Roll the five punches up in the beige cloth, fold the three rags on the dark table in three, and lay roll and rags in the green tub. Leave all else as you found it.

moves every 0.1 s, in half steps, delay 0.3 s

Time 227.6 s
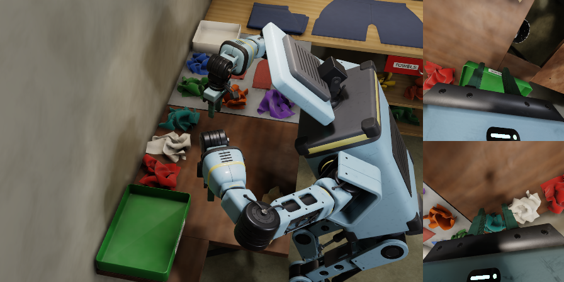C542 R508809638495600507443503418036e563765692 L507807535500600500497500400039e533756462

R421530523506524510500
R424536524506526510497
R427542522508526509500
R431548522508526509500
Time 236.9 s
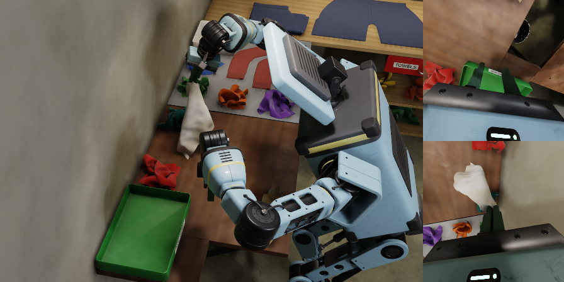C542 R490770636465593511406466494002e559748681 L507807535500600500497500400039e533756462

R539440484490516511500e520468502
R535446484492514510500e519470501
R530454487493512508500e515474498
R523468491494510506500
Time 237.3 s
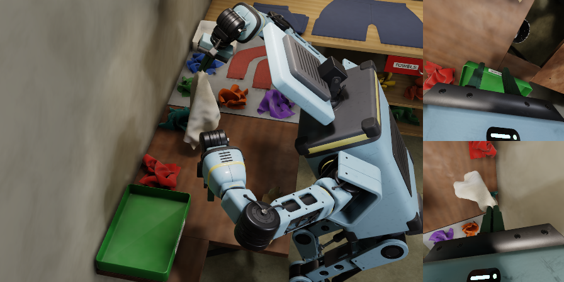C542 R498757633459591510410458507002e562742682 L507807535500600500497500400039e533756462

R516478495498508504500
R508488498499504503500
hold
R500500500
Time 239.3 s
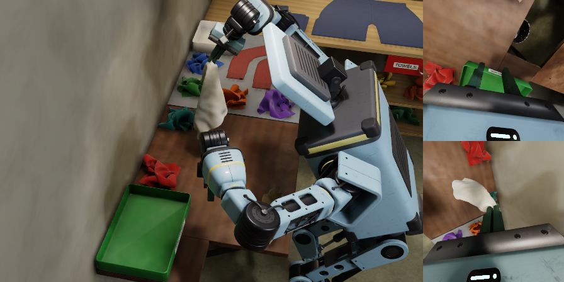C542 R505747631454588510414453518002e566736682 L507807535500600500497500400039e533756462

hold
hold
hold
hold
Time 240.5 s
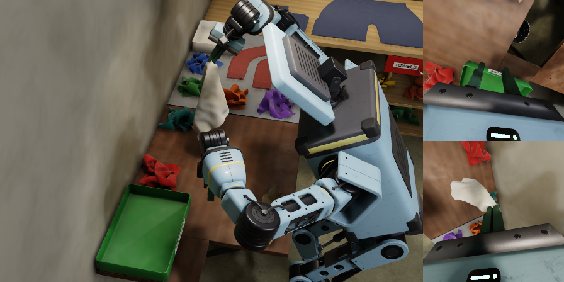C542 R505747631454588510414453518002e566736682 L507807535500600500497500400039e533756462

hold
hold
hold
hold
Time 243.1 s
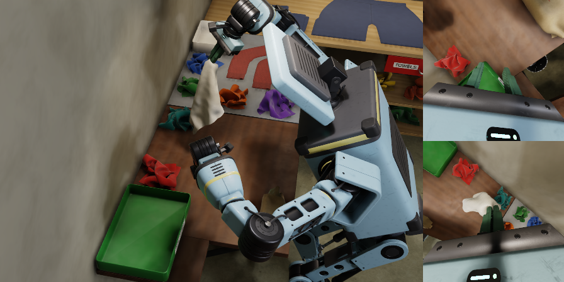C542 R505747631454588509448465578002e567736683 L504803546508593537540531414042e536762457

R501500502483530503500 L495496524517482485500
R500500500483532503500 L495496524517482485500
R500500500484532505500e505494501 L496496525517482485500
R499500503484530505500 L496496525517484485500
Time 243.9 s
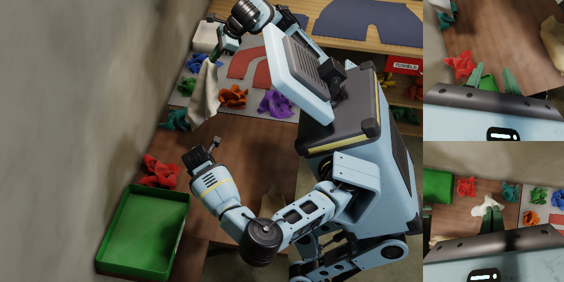C542 R505746632454588509495487599002e567736683 L502800556513577562569537439042e536766457

R501500502483532503500 L496498528517486481500
R499500503484532505500 L496498528515486482500
R499498503484530505500 L497496530515486482500
R500500500483530503500 L497496530516486479503
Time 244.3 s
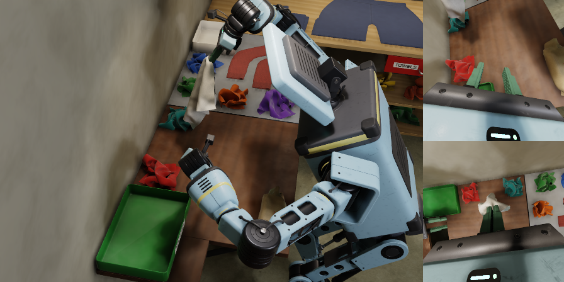C542 R506746632454588509516498599002e567736683 L502800562515569571580534450042e535768457

R500500500483532503500 L497500530516488479500
R500500500483532503500 L496500533516490479500
R501500502483532503500 L496498533516490479500e489512513
R501500502483532503500 L496498533516490479500
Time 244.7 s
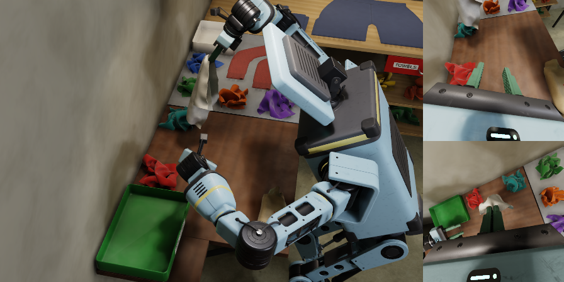C542 R506746632454588509538511592002e568736683 L501799568517558580589526462043e533771459

R501498502484530505500 L498498532515490478500
R500498500486530504500 L499500533515490478500
R501500502486528504500 L497500530514492480500
R500500500488524503500e504496502 L496500525512494484500
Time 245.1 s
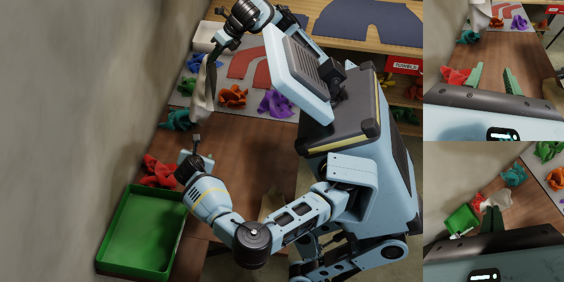C542 R506746633454588509561524576002e568736683 L500799576519544588595514473045e531776462

R498500501489518502500 L498500520509496488500
R500500500493512500500 L499500514507498492500
hold
L501500502501498497500
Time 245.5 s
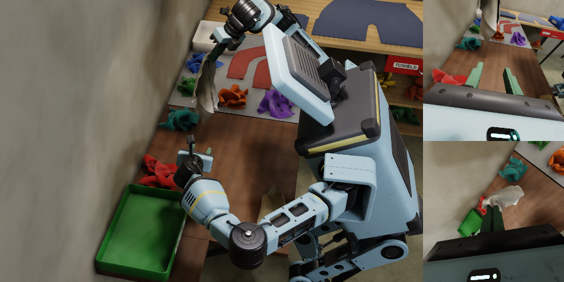C542 R506746633454588510572531562002e568735684 L499799581519534592598504478045e529779464

hold
L500500500500500500500
hold
hold
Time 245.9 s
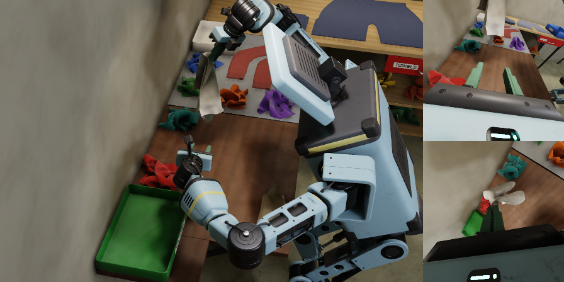C542 R506746633454589509576533557002e568735683 L499799583519531593598500480045e529781465

hold
hold
hold
hold
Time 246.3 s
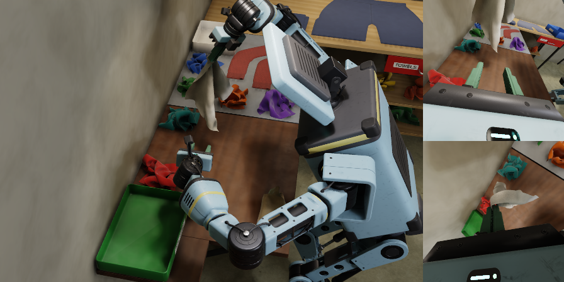C542 R506746633454589509575533557002e568735683 L499799583519531593598500480045e529781465

hold
hold
hold
hold
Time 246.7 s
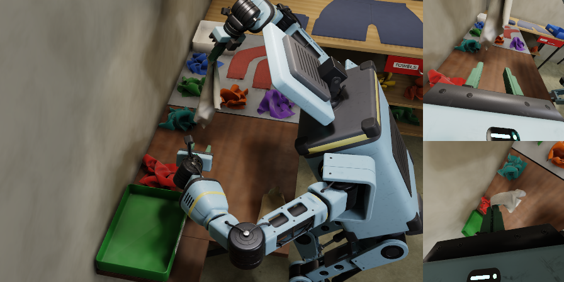C542 R506746633454589509575533557002e568735683 L499799583519531593598500480045e529781465

hold
hold
hold
hold
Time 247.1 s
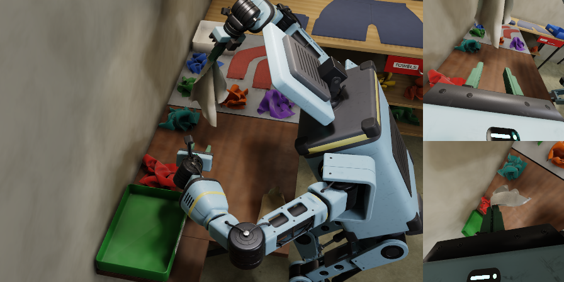C542 R506746633454589509575533557002e568735683 L499799583519531593598500480045e529781465

hold
hold
hold
hold
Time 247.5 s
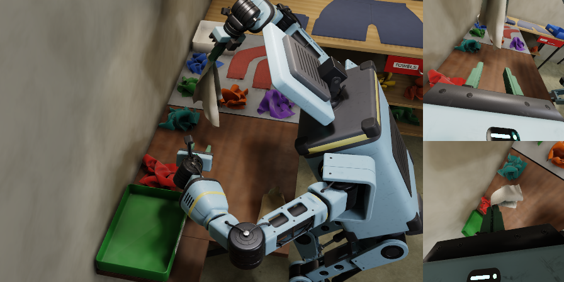C542 R506746633454589509575533557002e568735683 L499799583519531593598500480045e529781465

hold
hold
hold
hold
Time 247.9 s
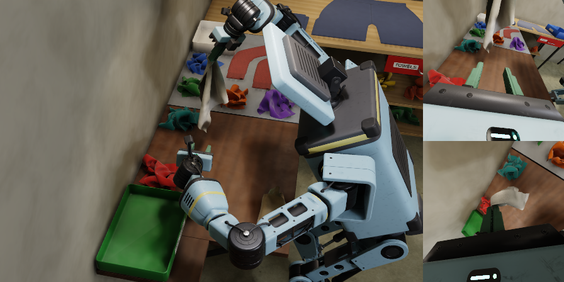C542 R506746633454589509575533557002e568735683 L499799583519531593598500480045e529781465

hold
hold
hold
hold
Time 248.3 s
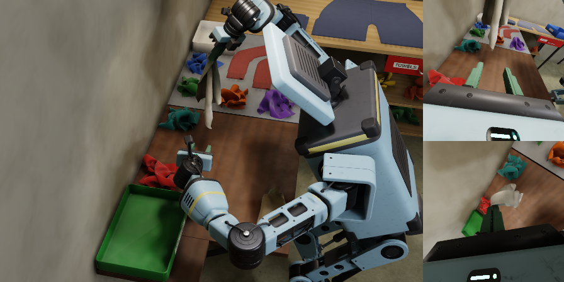C542 R506746633454589509575533557002e568735683 L499799583519531593598500480045e529781465

hold
hold
hold
hold
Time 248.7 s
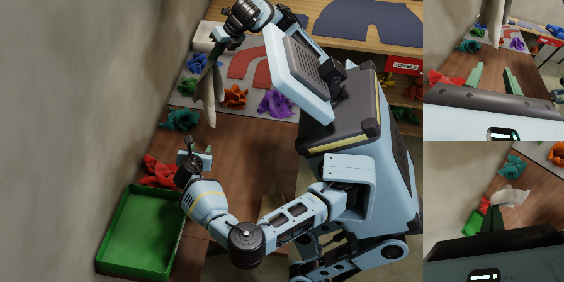C542 R506746633454589509575533557002e568735683 L499799583519531593598500480045e529781465

hold
hold
hold
hold
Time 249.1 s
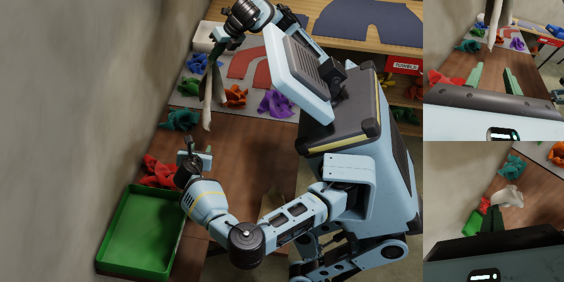C542 R506746633454589509575533557002e568735683 L499799583519531593598500480045e529781465

hold
hold
hold
hold
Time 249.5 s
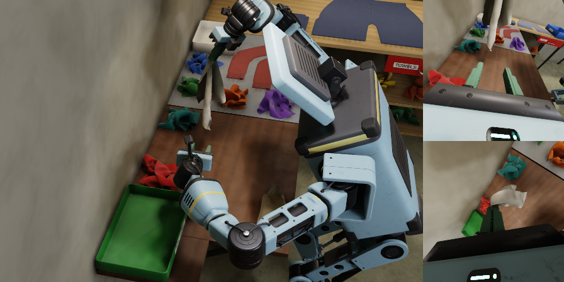C542 R506746633454589509575533557002e568735683 L499799583519531593598500480045e529781465

hold
hold
hold
hold
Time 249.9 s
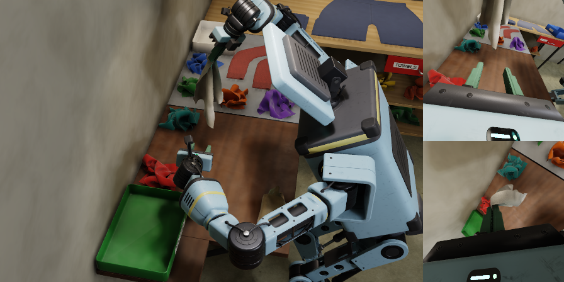C542 R506746633454589509575533557002e568735683 L499799583519531593598500480045e529781465

hold
hold
hold
hold
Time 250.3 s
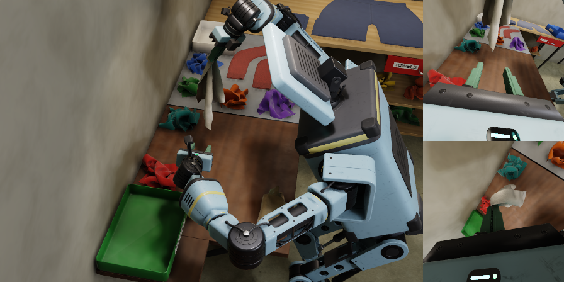C542 R506746633454589509575533557002e568735683 L499799583519531593598500480045e529781465

hold
hold
hold
hold
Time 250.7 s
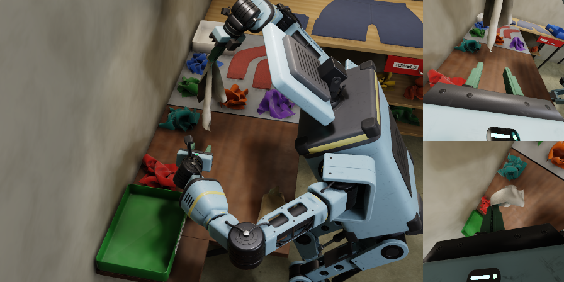C542 R506746633454589509575533557002e568735683 L499799583519531593598500480045e529781465

hold
hold
hold
hold
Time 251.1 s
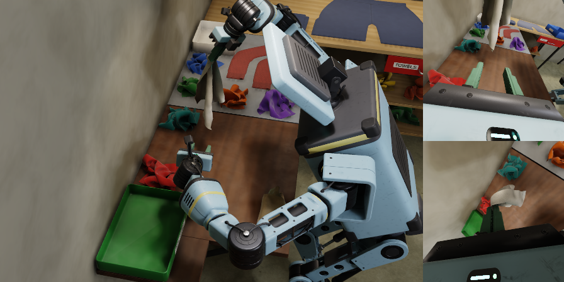C542 R506746633454589509575533557002e568735683 L499799583519531593598500480045e529781465

hold
hold
hold
hold
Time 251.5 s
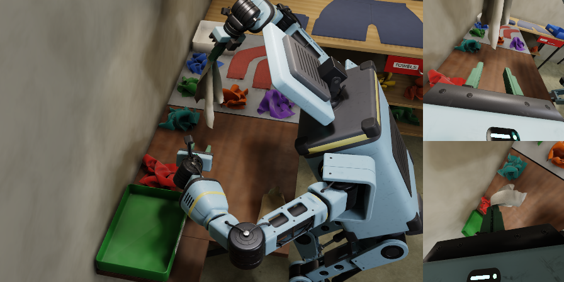C542 R506746633454589509575533557002e568735683 L499799583519531593598500480045e529781465

hold
hold
hold
hold
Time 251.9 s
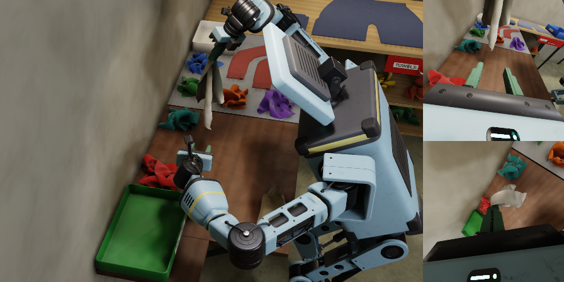C542 R506746633454589509575533557002e568735683 L499799583519531593598500480045e529781465

hold
hold
hold
hold
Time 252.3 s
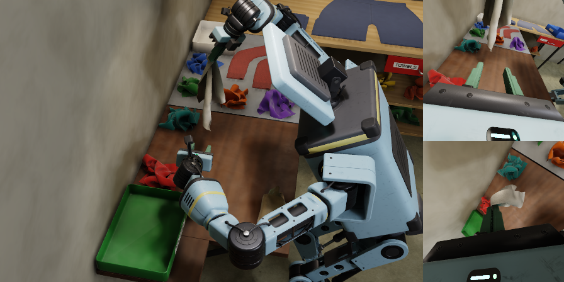C542 R506746633454589509575533557002e568735683 L499799583519531593598500480045e529781465

hold
hold
hold
hold
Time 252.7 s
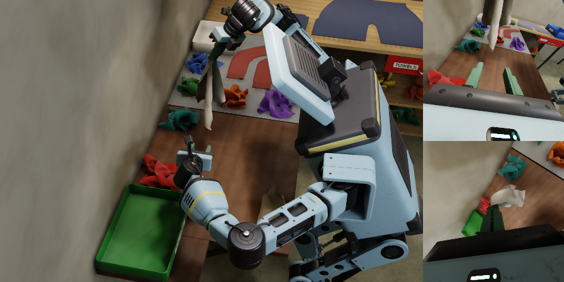C542 R506746633454589509575533557002e568735683 L499799583519531593598500480045e529781465

hold
hold
hold
hold
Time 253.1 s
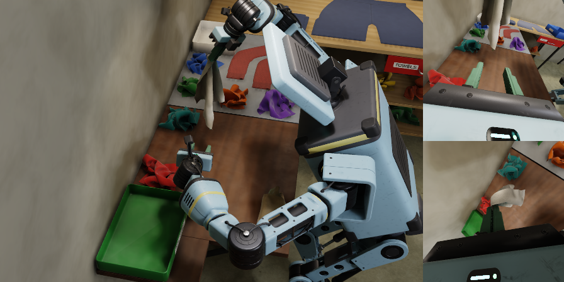C542 R506746633454589509575533557002e568735683 L499799583519531593598500480045e529781465

hold
hold
hold
hold
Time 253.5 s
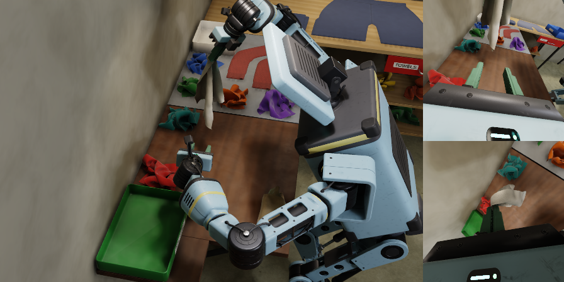C542 R506746633454589509575533557002e568735683 L499799583519531593598500480045e529781465

hold
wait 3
R500500500500496500500 L499498505502500499500
R502500499500492500500 L496498514504502500500
R502500499500486500500 L493500520506502499500
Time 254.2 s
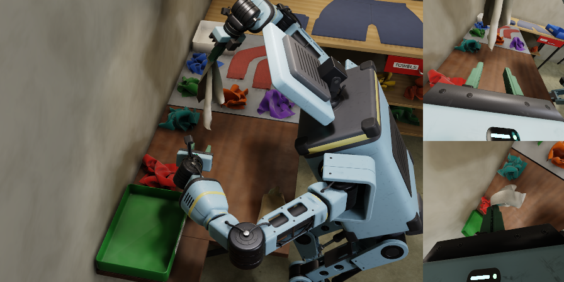C542 R506746633454589509575533557002e568735683 L499799583519531593598500480045e529781465

R502500499500482500500 L491500524508502498500
R503500498498482501500 L491500528510502497500
R503500498498480501500 L491500528511502498500
R502500496500480500500 L492500526509502499500
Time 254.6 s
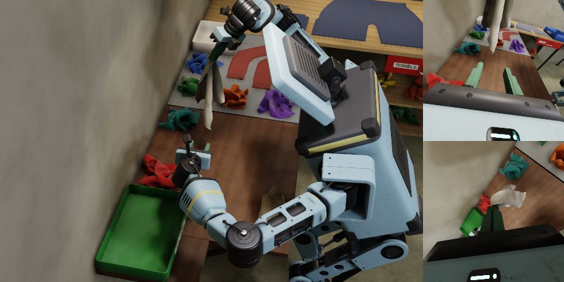C542 R506746632454589506571533563002e568736684 L498799586521527594598500479045e527782467

R502500496500480500500 L492498526508502498497
R502500496500480500500 L490498527510502497500
R503500498500480500500 L490500527510502497500
R503500498500480500500 L490500527508502498500
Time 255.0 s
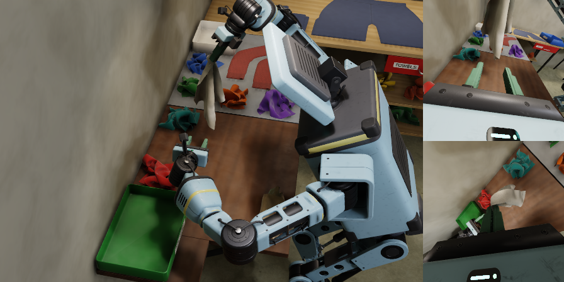C542 R507746632453588499561533572002e569738687 L496799592523521595597500477045e525787473

R502500496501480502500 L491498528509502499500
R502500496500480500500 L493500527509502499500
R503500498500480500500 L492500526510502497500
R503500498500480500500 L490500527510502497500
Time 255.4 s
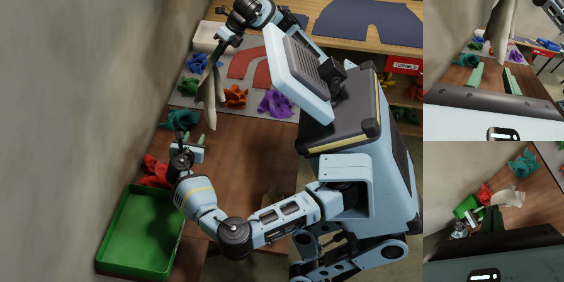C542 R507746631454588491549534580002e569740688 L494798598525514596597499475042e523791479

R503500498500480500500 L490498527508502498500
R501500497500480500500 L490498527508502498500
R501500497500480500500 L490500527510502497500
R502500496500480500500 L491500528511502498500
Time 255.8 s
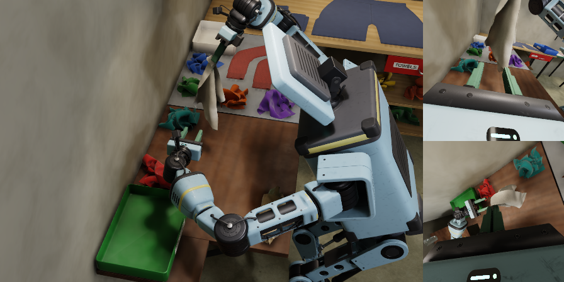C542 R508746631456588485537533587002e570742690 L492798604527507596596500473042e521796486

R503498498500480500500 L492500526509502499497
R503500498500484500500 L493500523508500498500
R502500499500486500500 L493498520506500499500
R501500497500488500500 L495500515504502500500
